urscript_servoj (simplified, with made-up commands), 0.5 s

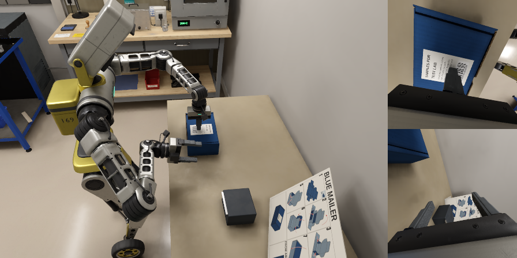R joints 46 56 -94 138 -37 -92 8, 417 -201 160, 98 -12 -18, 18 -2 98, 90. L joints 86 13 -98 79 88 -80 -30, 475 17 100, 0 0 -100, -99 12 0, 0. Torso joints 445. Base. Camera 267 -887 945, 15 72 -68, 98 -20 0
right: servoj([0.7980, 0.9775, -1.6401, 2.4033, -0.6393, -1.5985, 0.1435])
right: rq_move(46)
left: servoj([1.5071, 0.2283, -1.7166, 1.3864, 1.5381, -1.3982, -0.5298])
left: rq_move(255)
set_torso([0.445])
set_base([0.000, 0.000, 0.0000])

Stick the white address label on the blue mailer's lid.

right: servoj([0.7987, 0.9773, -1.6392, 2.4006, -0.6367, -1.5957, 0.1448])
left: servoj([1.4824, 0.2624, -1.7293, 1.4856, 1.5013, -1.3794, -0.4593])
set_base([0.000, 0.000, -0.0001])
